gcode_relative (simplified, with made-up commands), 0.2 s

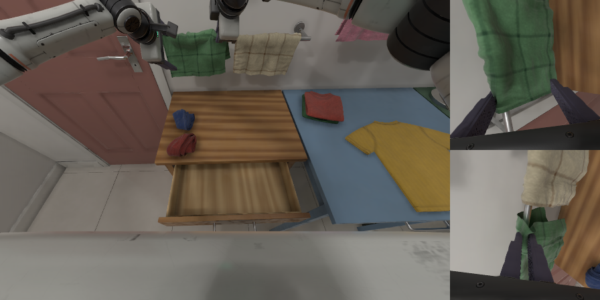R 746 19 1122, 75 19 -64, -65 -2 -76, 11. L 752 199 1067, 76 -7 -64, -64 -2 -77, 91. Base. Head 0 56. Camera 141 0 1328, 56 0 -83, 0 -100 0

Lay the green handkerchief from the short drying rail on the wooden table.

T1 G91 G1 X0.0 Y0.0 Z0.0 A0.0 B0.0 C0.0 S8.2
T2 G91 G1 X-2.3 Y0.0 Z1.8 A0.0 B-0.3 C-0.1 S87.4
